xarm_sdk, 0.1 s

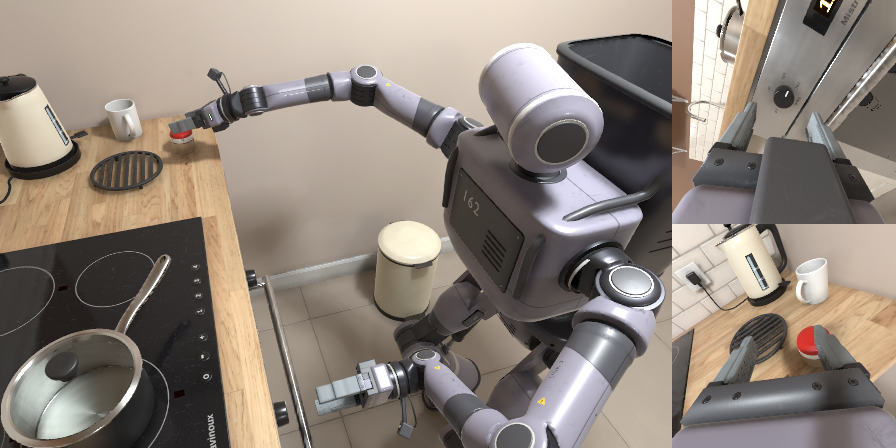R 684 -585 1017, 86 -37 -34, -45 -88 -18, 80. L 517 154 808, 100 -1 -1, -1 -25 -97, 75. Camera 615 562 1593, -22 -72 -65, -96 29 0
right.set_servo_cartesian([683.9, -585.5, 1016.9, -152.2, -67.4, -53.1])
right.set_gripper_position(727)
left.set_servo_cartesian([516.6, 154.3, 807.6, -90.7, -14.2, -90.2])
left.set_gripper_position(675)

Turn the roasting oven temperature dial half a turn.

right.set_servo_cartesian([675.3, -563.5, 1015.5, -143.5, -64.6, -52.3])
left.set_servo_cartesian([516.5, 154.2, 807.3, -90.8, -14.2, -90.2])
